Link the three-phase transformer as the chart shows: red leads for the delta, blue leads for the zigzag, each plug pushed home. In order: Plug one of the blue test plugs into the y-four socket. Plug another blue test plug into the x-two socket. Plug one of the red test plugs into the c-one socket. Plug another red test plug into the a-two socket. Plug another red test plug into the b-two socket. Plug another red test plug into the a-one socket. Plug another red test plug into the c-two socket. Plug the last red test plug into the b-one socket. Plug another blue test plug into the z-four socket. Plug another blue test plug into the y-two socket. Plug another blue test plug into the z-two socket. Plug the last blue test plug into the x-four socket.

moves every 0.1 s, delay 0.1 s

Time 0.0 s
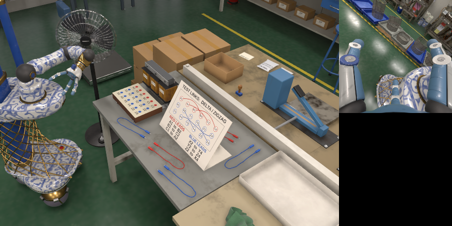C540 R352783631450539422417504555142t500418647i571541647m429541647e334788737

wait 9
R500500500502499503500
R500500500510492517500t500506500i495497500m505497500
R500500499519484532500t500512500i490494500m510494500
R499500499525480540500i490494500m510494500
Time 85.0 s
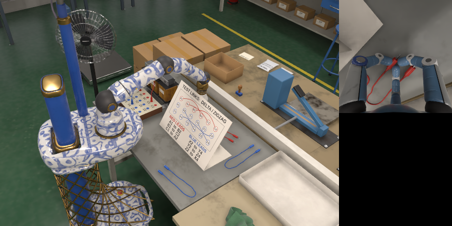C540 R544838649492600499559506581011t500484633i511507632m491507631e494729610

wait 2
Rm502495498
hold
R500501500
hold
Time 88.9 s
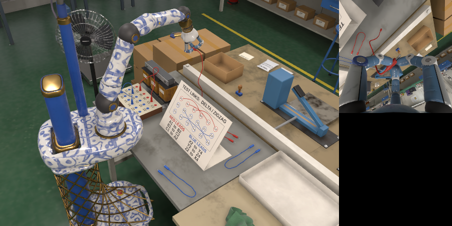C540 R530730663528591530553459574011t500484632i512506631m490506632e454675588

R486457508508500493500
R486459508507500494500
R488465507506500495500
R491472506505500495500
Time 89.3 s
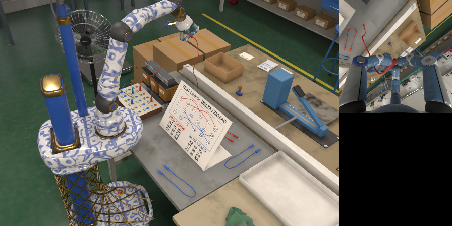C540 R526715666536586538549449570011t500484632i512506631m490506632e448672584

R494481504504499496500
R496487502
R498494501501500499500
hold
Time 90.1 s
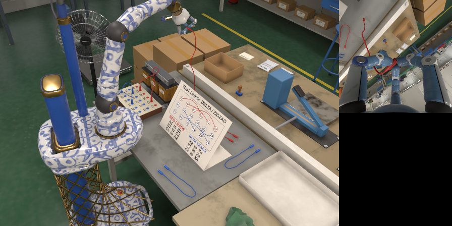C540 R523708668540582542546443568011t500484632i512506631m490506632e445671582

hold
hold
R501500500i500499500m501496497
hold
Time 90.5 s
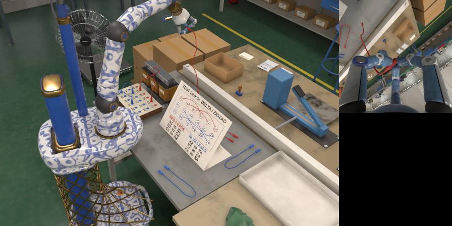C540 R523708668540582542546443568011t500484632i512506631m490506632e445671582

hold
hold
hold
hold
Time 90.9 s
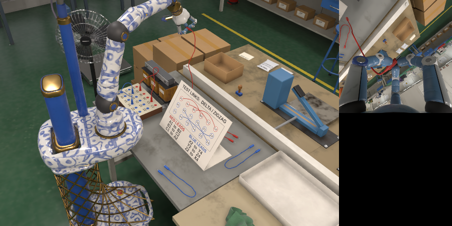C540 R523708668540582542546443568011t500484632i512507632m490506632e445671582

hold
hold
hold
hold
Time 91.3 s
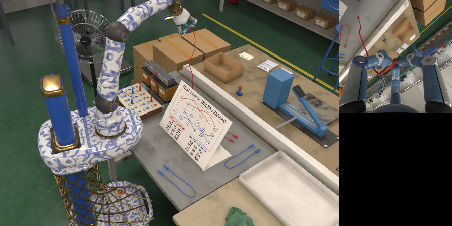C540 R523708668540582542546443568011t500484632i512507632m490506632e445671582

hold
hold
hold
hold
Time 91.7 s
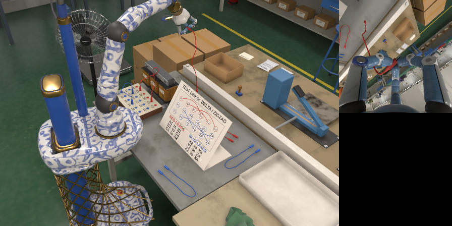C540 R523708668540582542546443568011t500484632i512507632m490506631e445671582

hold
hold
hold
hold
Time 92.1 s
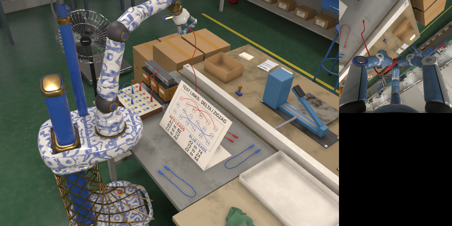C540 R523708668540582542546443568011t500484632i512507632m490506631e445671582

hold
hold
hold
hold
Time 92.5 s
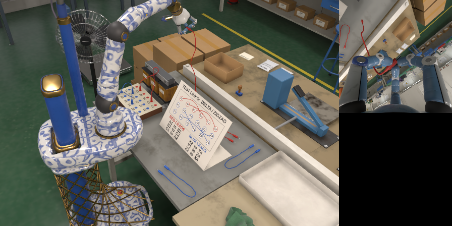C540 R523708668540582542546443568011t500484632i512507632m490506631e445671582

hold
hold
hold
hold
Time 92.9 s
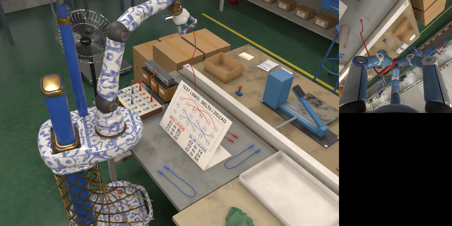C540 R523708668540582542546443568011t500484632i512507632m490506631e445671582

hold
hold
hold
hold
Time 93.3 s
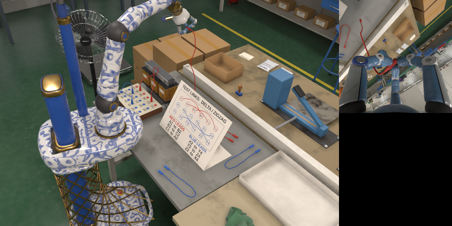C540 R523708668540582542546443568011t500484632i512507632m490506631e445671582

hold
hold
Rm501497499
hold
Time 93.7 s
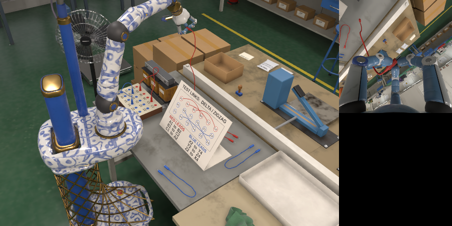C540 R523708668540582542546443568011t500484632i512507632m490506631e445671582

hold
hold
hold
hold
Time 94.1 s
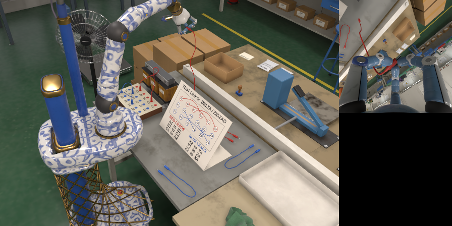C540 R523708668540582542546443568011t500484632i512507632m490506631e445671582

hold
hold
hold
hold
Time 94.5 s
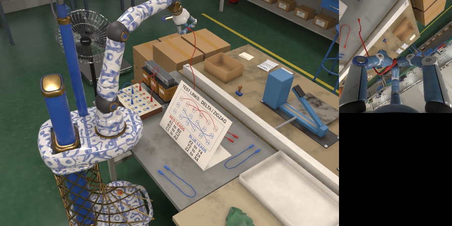C540 R523708668540582542546443568011t500484632i512507632m490506631e445671582

hold
hold
hold
hold
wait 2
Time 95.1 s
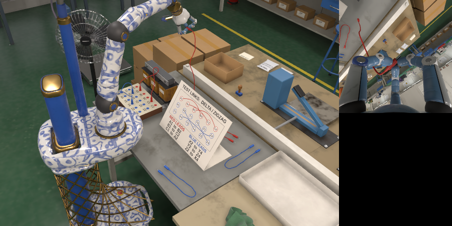C540 R523708668540582542546443568011t500484632i512507632m490506631e445671582

hold
hold
hold
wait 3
B499500500
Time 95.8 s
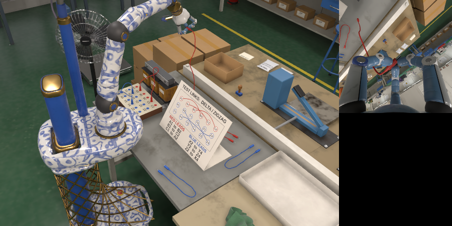C540 R523708668540582542546443568011t500484632i512507632m490506631e445671582

B491499500
B476497500
R497498498 B461495500
B452493500
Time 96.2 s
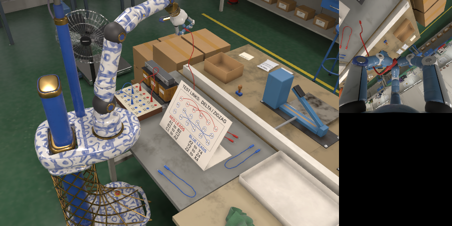C540 R515708664539582542546443568011t500484632i512507632m490506631e437671578

B451493500
B457494500
B469496500
B485498500
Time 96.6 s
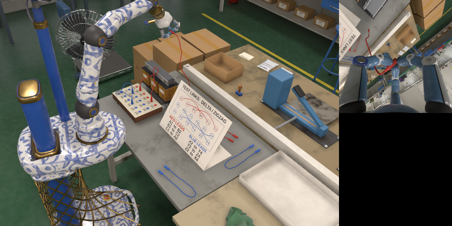C540 R500707657540582542546443568011t500484632i512507632m490506631e423671572

hold
hold
hold
hold
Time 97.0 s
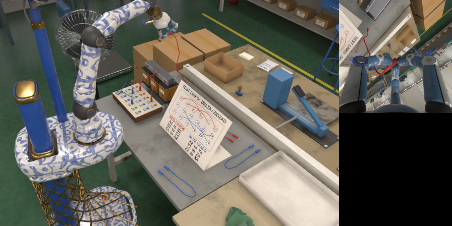C540 R499708656540582542546443568011t500484632i512507632m490506631e420671570

hold
hold
hold
hold
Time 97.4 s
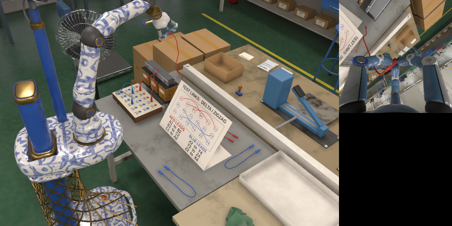C540 R498708656540582542546443568011t500484632i512507632m490506631e420671570

R497500498
R494500495i499497500m501498500
R487499491
R482499487501500501500
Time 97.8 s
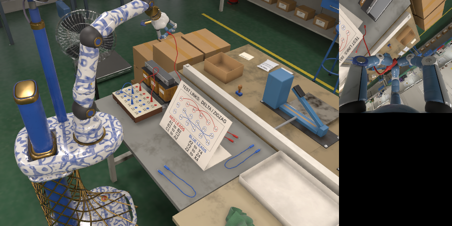C540 R497708655540582542546443568011t500484632i512507632m490506632e419670569

R475499483
R470500479501499502500
R466500475t500506496i498497498m501497498
R463500473500499502500m502496498
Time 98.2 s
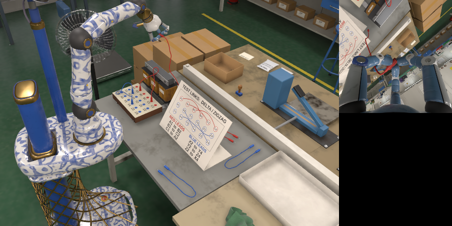C540 R486708647538581544547442567011t500484632i512506632m490506632e410668561

R464500471i497496497m502496497
R468500469499500502500
R474501466498500502500i498497498
R480502463496500502500
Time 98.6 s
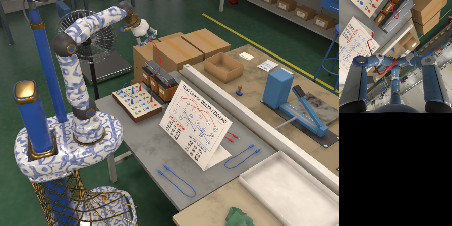C540 R472708635537582544547443567010t500484632i511506632m490506632e396667548

R487504460495501502500
R493505458493501501500
R498506456492502501500
R501506455491502501500
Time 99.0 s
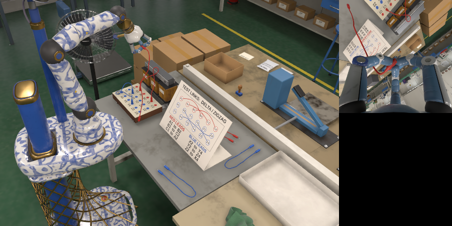C540 R467710618537585538548448570010t500484632i511506632m490506632e387669539

R504507455491502501500
R506508456492501501500
R508510458492501501500
R511511461491502501500
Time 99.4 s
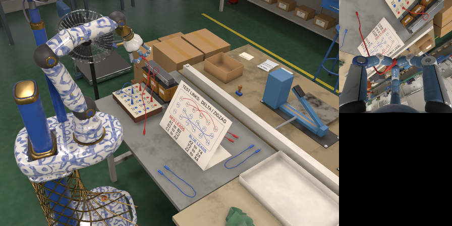C540 R468713598537589527550457575011t500484632i511506632m490506632e380672534

R514513463491502501500
R516514465492502502500
R516515468493501502500
R516516471493501502500
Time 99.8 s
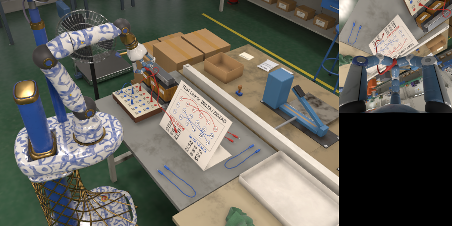C540 R473718584535592518552465578011t500484632i511506632m490506632e380672534

R513518478494501502500
R511520484495501502500
R508523491496501503500
R505525496497500503500t500506495i499497499m502495497
